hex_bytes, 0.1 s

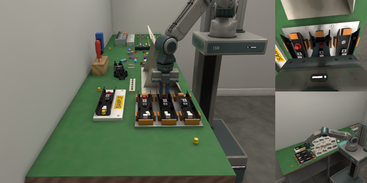R 108 414 883, 0 100 0, 100 0 0, 12. Base. Camera 446, -1 40 91, 100 1 0

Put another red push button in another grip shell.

800800800800800800C08800800800
